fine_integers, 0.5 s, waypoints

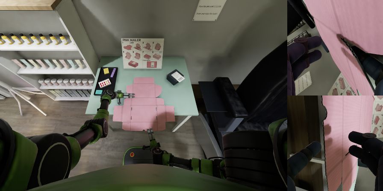R 292 -50 6, 92 20 -35, 34 8 94, 40, tips 0 -29 146, 12 28 147, -12 28 147. L 611 107 48, 17 -92 -34, 53 38 -76, 40, tips 0 29 146, 12 -27 146, -12 -27 146. Base. Head 0 60. Camera 99 0 936, 50 0 -87, 0 -100 0
29249,-5007,553,13213,16531,11507,4007,0,-2935,14561,1152,2776,14689,-1151,2789,14670,61140,10650,4773,5037,22036,-14511,3976,0,2937,14571,1152,-2750,14646,-1151,-2749,14646,0,0,0,13,10474

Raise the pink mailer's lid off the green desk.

30490,-6072,4592,11111,19999,11436,4002,0,-2908,14577,1152,2813,14697,-1151,2754,14688,61142,10646,4779,5038,22031,-14514,3975,0,2912,14585,1152,-2785,14654,-1152,-2785,14654,8,1,1,15,10474
